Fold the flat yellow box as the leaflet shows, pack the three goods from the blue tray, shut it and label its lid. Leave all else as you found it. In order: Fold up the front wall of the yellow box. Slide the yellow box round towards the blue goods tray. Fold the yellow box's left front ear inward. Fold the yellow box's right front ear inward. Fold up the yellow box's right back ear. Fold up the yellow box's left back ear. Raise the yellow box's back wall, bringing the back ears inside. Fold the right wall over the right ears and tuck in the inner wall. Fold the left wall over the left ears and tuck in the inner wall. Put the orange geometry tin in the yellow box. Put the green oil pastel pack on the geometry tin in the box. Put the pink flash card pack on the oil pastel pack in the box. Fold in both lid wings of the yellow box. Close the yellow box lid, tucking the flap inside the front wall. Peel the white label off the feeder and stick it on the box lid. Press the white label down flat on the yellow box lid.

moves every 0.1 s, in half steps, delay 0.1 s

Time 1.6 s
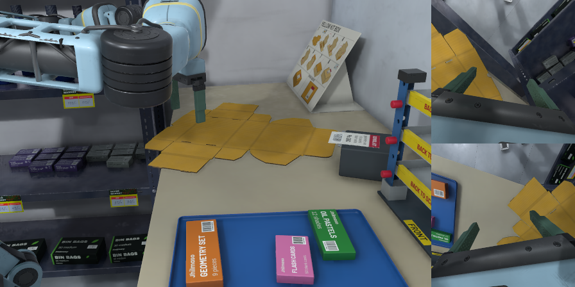C524 R483574457500600501446500584110e475528380 L440581545500600500447500585110e367538571

hold
B501498500
B505494501
B510488501
B515483502
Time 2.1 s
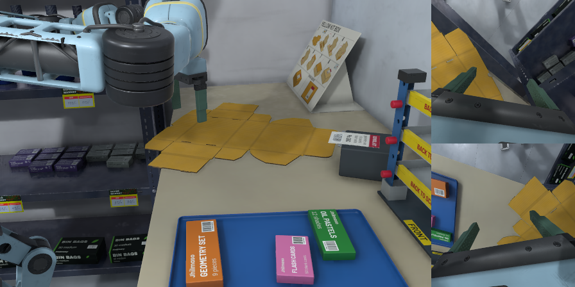C524 R485573456500600500446500584110e476528379 L441581545501600500447500585110e368538570

B519477503
B522473503
B525469503
B527467504
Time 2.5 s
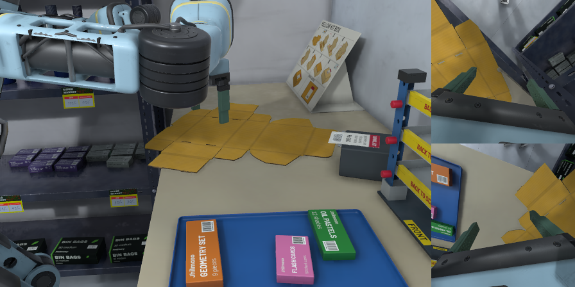C524 R498573453500600500445500584110e488528377 L453581541500600500446500584110e379538567

B528465504
B529465504
B529465504
B528466504
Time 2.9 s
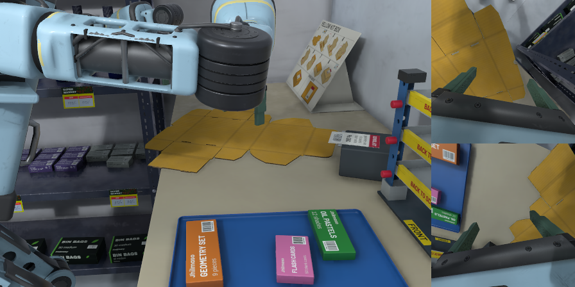C524 R517574449500600501444500583110e508528372 L471581536500600500445500584110e396538561

B526469504
B523472503
B519476503
B515481502
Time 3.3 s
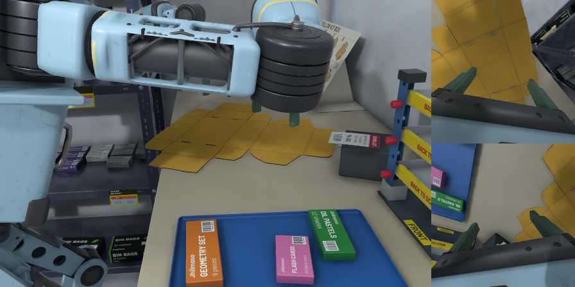C524 R533574445500600501443500582110e525528368 L487581532500600500444500583110e411538556

B511487501
B506493501
hold
hold
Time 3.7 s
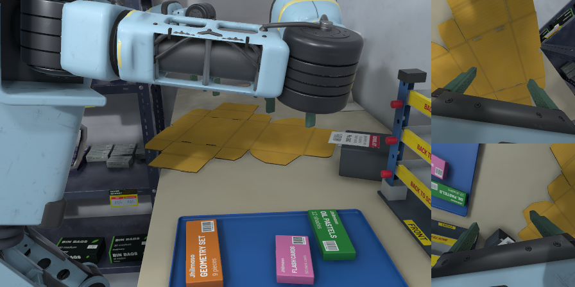C524 R539574444500600501443499582110e533528367 L492582531500600500444500583110e418537553

hold
hold
hold
R500496500e498508502 L500494500e501506496
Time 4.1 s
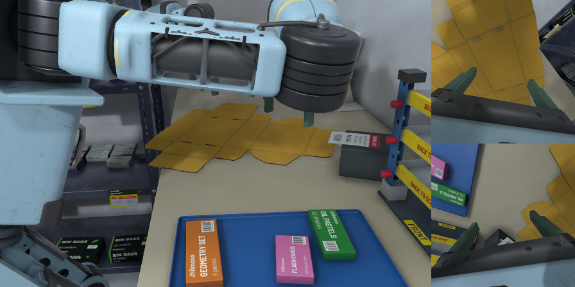C524 R539574444500600501443500582110e533528367 L492581531500600500444500583110e418537553

R500478500500500498500e491522507 L500478500500500498500e501516484
R500464500e482524511 L502464500e503518470
R500464500e477518514 L502464500e504512462
R500482500e477524516 L498482500e504518462
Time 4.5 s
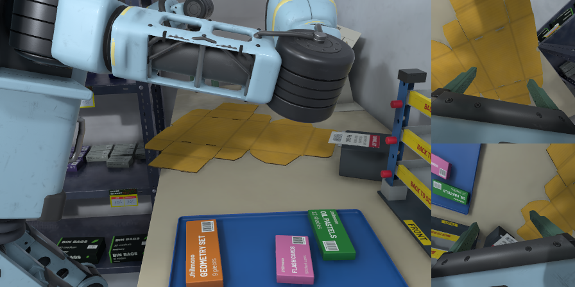C524 R539568444501600501443500582110e531532368 L492575531502600500444501583110e418540550

R500502498498500502500e481536515 L496504499500500502500e505530468
R498510498e490528509 Le505526483
hold
hold
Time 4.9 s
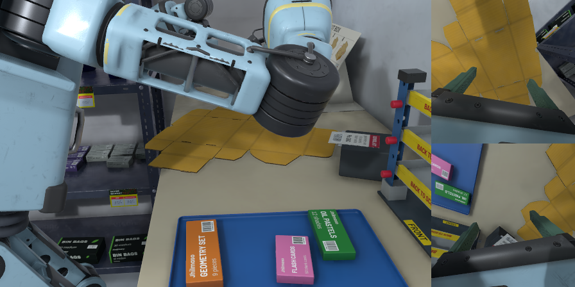C524 R539568444500600500443500582110e528537371 L492575531500600500444501583110e419545544

hold
hold
L500500500500502500500
L498502500500504502500
L496504501500510500500
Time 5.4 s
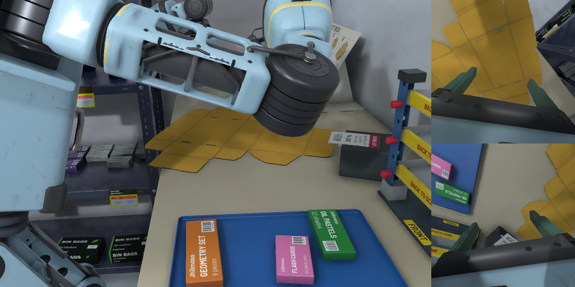C524 R539567444500600500443500582110e528537371 L492575531501600500444500583110e419545544

L493506503500514500500
L489508504498518500500e490510500
L489510504498524500500e488514498
L487512504500530500500e486512502
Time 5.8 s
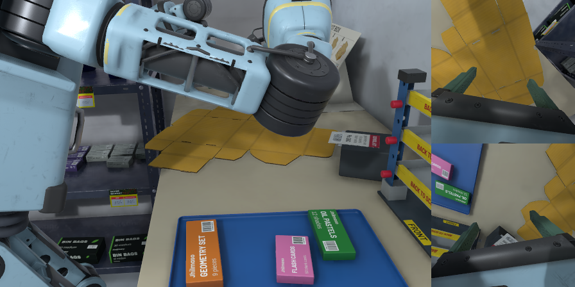C524 R539567444501600500443500582110e528537371 L490576531500600499453501588110e418546544

L483512503500534500500e483512503
L481514505498536500500e479514505
L481514507498540500500e477514504
L479516507498544498500e475516502
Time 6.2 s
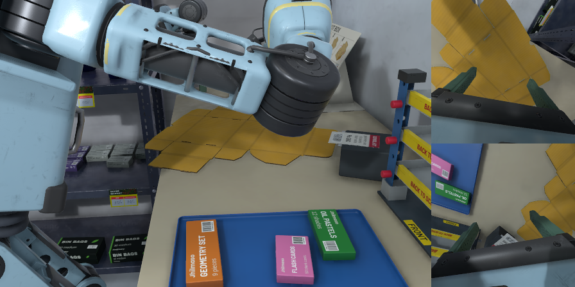C524 R539567444500600500443500582110e528537371 L487579532500600498476502597110e414548545

L476516508498546498500e473516504
L474518508500548500500e473514504
L472520508500552500500e473516504
L472516510500554498500e469516503
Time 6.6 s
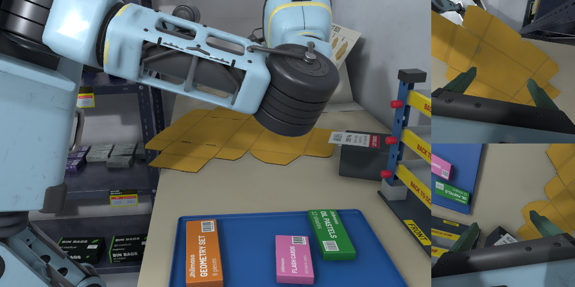C524 R539567444500600500443500582110e528537371 L482583534501600497511503599110e408552546

L470518507498556498500e467516503
L468516507500558498500e467514503
L468518507500558500500e467514501
L468518507500558500500e467512501
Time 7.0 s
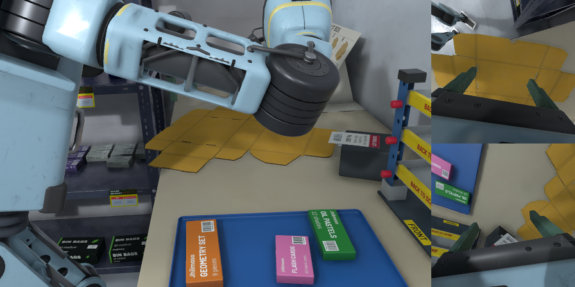C524 R539567444500600500443500582110e528537371 L475586536501600497551502586110e401555546

L468516509500558498500e465512502
L468514507500556498500e465512502
L468514507502556498500e467510501
L470512507502556498500e470508499
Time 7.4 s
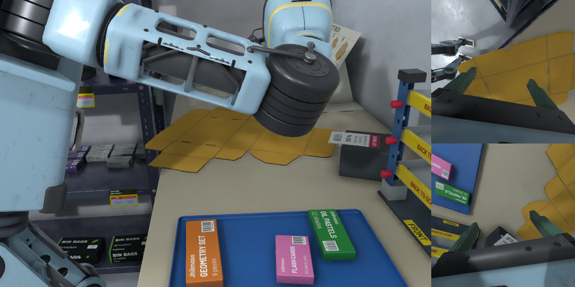C524 R539567444500600500443500582110e528537371 L468590537501600497582501557110e394558547

L471512505502554500500e469506501
L471512503502550500500e471506501
L473510506502548500500e472506499
L475508506500546500500e474504500
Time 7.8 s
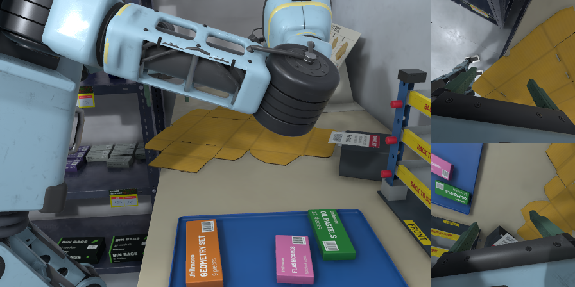C524 R539567444500600500443500582110e528537371 L462593538501600498598499520110e387559547

L475506504500542500500e476502500
L477506502502538500500e478504500
L481504503502534500500e482502499
L483506503502530500500e484502499
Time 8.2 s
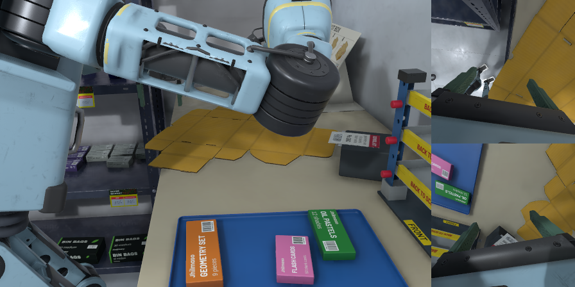C524 R539567444500600500443500582110e528537371 L457594539501600499599499487110e382560547

L486504502502526500500e486500500
L488504502500522500500e490502500
L491500503500516500500e492500499
L494502501500510502500
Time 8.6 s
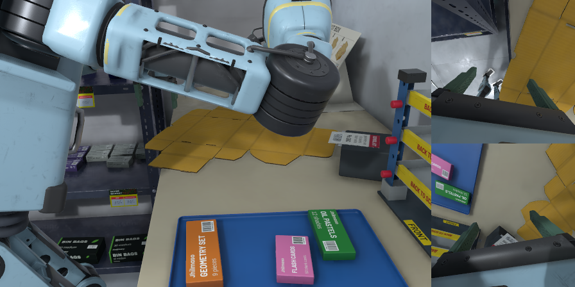C524 R539567444501600500443500582110e528537371 L453595540501600500595499467110e378560547

L498500500500506500500
R500502500 L498502500
hold
hold
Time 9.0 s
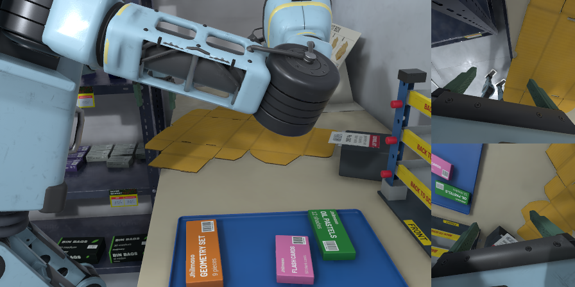C524 R539567444500600500443500582110e528537371 L452595540500600500593500462110e378560546

hold
R487516538502492500480e506488523 L499514496502500500460e495496503
R475534575504484499500e509480546 L495530491502500500460e491492507
R471540590505480497500e504492563 L493536493500500502460e489498502
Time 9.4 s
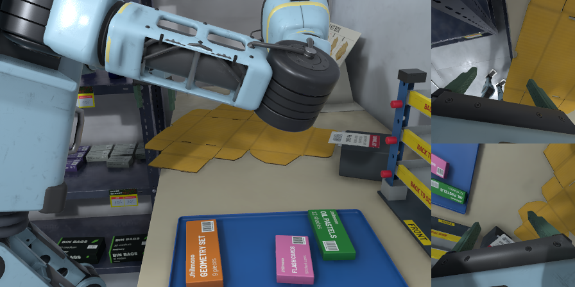C524 R537570449500600501440499580095e528536373 L452597539500600501593500462101e377560547

R471538588505480497500e494508570 L495534493500500500460e490504496
R469540586503482496500e488514573 L497530491500500500460
R469540586505482497500 L497522493500500500460
R471540588505480497500 L497514495500500500460
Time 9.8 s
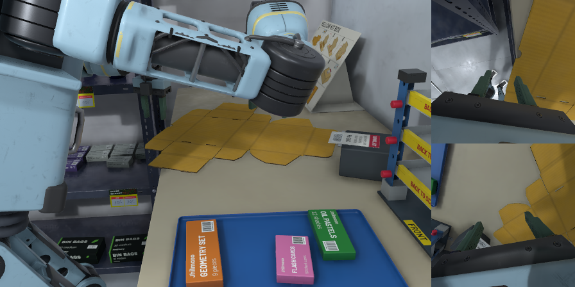C524 R530578468503600504429499570090e527536388 L451604538500600501593501462043e375560546

R471540588505480497500 L498504500500500500464
R471540586505482497500
R469542586505482497500
R471542586505480497500
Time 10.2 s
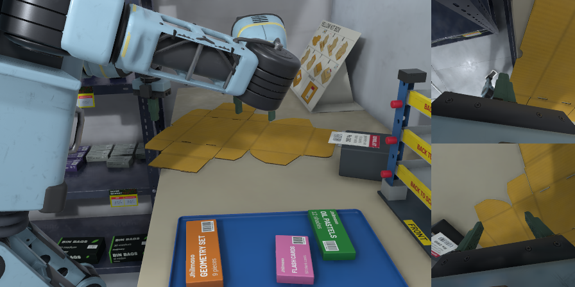C524 R524587487504600507419499559090e522540404 L451605537500600501593501462000e375560546

R472544584505480497500
R472548583505482497500
R473550579505482497500
R477544567505480497500
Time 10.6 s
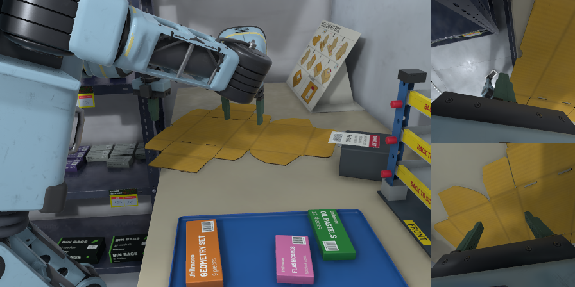C524 R517597506505599510412499547090e512541421 L451605537500600501593501462000e375560546

R484536550505482497500
R491520527502490498500
hold
hold
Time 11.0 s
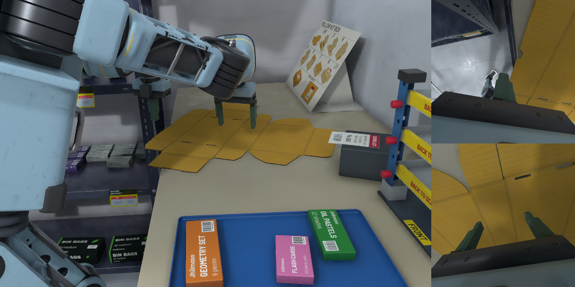C524 R514603515505599513407500537090e503542431 L451605537500600501593501462000e375561546

hold
hold
R500528502 L502516498
R497554504 L505530497
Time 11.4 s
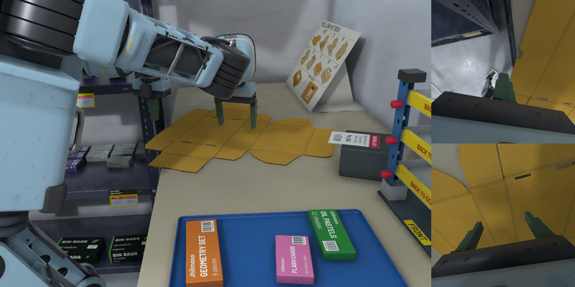C524 R514604515505599513407500538090e503542431 L451605537500600501593500462000e375560546

R495552503 L505536497
R500530502 L504534499
R500520500 L505528497
R500514500 L507522497500498500500
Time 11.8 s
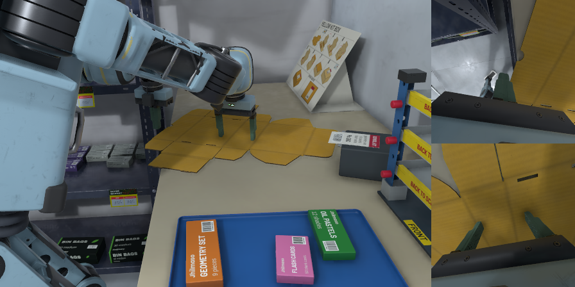C524 R514613515505599513407500538090e499545433 L452613537500600500593501462000e375563544

L513512496
L517504495
L515498496
L508496499
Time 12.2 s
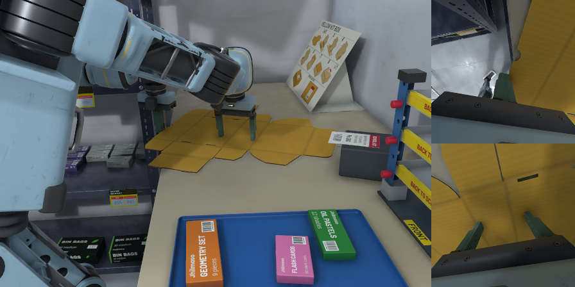C524 R514613515505599513407500538090e499545433 L454615536499600501593501463000e377564543

L506494499
L506492499
L506490499
L506486499
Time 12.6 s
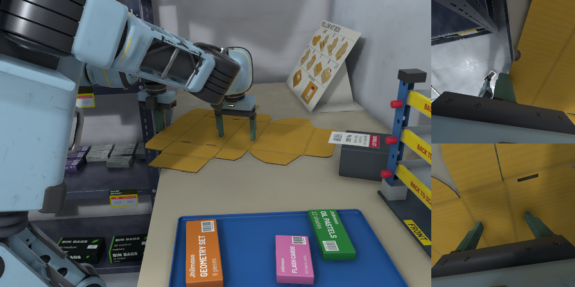C524 R514613515505599513407500538090e499545433 L454614536499600501593501463000e378564543

L508480499
L511474498
L513468496
L517462495
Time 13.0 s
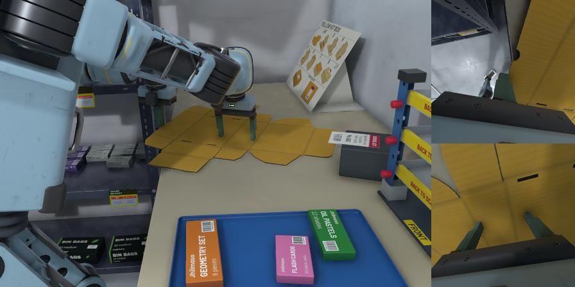C524 R514613515505599513407499538090e499545433 L455610536499600501593502463000e379563544

L524460492
L530460489e527488509
L535464486495500491500e522482514
L539468484494500485500e513488508
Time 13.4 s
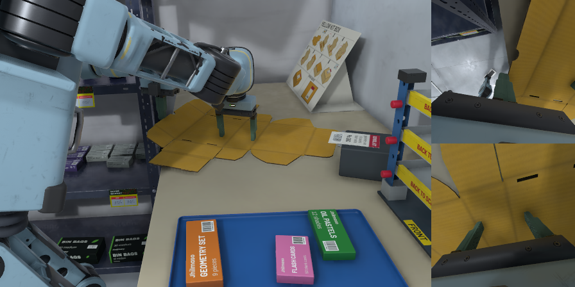C524 R514613515504599513407499538089e499545433 L458602534499600501593501463000e383561545

L541476485491500478500
L545484483489500470500
L550498482486500465500
L554508481486500465500
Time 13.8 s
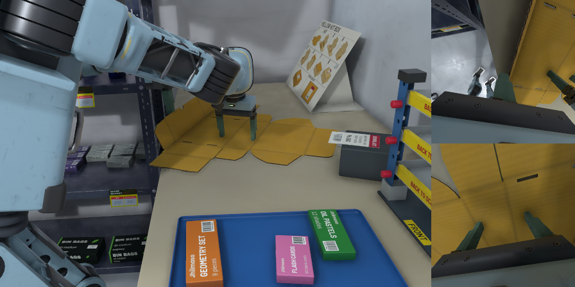C524 R514613515505599513407500538089e499545433 L467598531516599494592483463000e384560546

L554514481488500465500
L552520480489500470500
L546528481491500480500
L541534485
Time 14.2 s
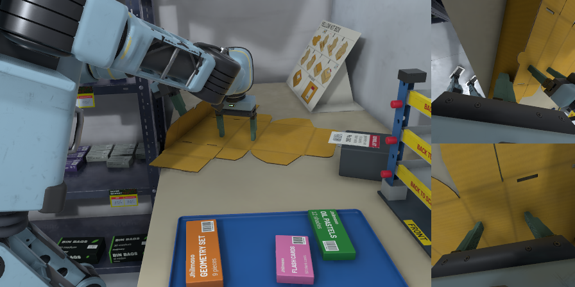C524 R514613515505599513407500538089e499545433 L477600527537592485585460466000e381564543

L537540486
L528540489
L515530494
hold
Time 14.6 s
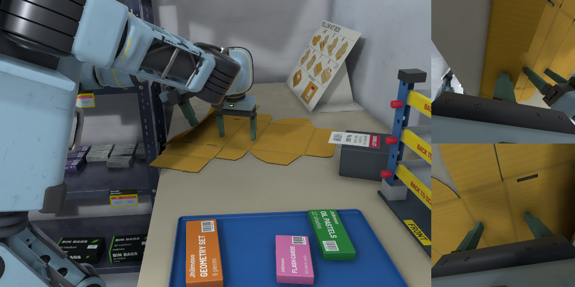C524 R514613515505599513407500538089e499545433 L484606524540590484584457466000e386568539

hold
L500510502
L485490508501500504500
L469470515503500507500
